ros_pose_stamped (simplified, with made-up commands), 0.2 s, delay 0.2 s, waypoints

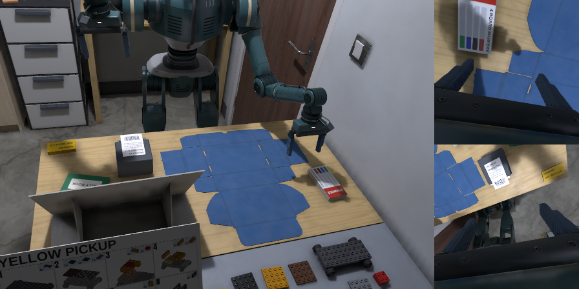R 371 -302 398, 1 10 -99, -11 -99 -10, 110. L 552 363 109, 21 1 -98, 6 -100 0, 110. Base. Camera 1380 -254 926, -71 24 -66, 22 97 12
right_pose: {position: {x: 0.3710, y: -0.3019, z: 0.3980}, orientation: {x: -0.997, y: 0.055, z: -0.004, w: 0.051}}
right_gripper: {position: 0.1100}
left_pose: {position: {x: 0.5524, y: 0.3630, z: 0.1090}, orientation: {x: -0.994, y: -0.031, z: -0.104, w: 0.004}}
left_gripper: {position: 0.1100}
base: {forward: 0.0000, left: 0.0000, turn_left: 0.000}

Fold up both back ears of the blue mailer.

right_pose: {position: {x: 0.3806, y: -0.2822, z: 0.3870}, orientation: {x: -0.949, y: 0.233, z: 0.001, w: 0.213}}
left_pose: {position: {x: 0.5534, y: 0.3630, z: 0.1089}, orientation: {x: -0.994, y: -0.031, z: -0.104, w: 0.004}}
base: {forward: -0.0006, left: 0.0002, turn_left: 0.000}
